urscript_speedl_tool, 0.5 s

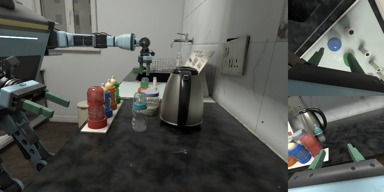R -236 171 457, 93 35 -8, -9 0 -100, 72. L 9 183 1244, 1 100 -1, 53 -1 -85, 75. Base. Camera 276, 1 27 96, 100 -3 0

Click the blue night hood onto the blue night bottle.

speedl(in_tool([0.000, 0.000, 0.000, 0.00, 0.00, 0.00]), a=5) # right
rq_move(88) # right
speedl(in_tool([0.021, -0.021, 0.006, 0.00, 0.00, 0.00]), a=5) # left
rq_move(82) # left
set_base([0.000, 0.000, 0.000])
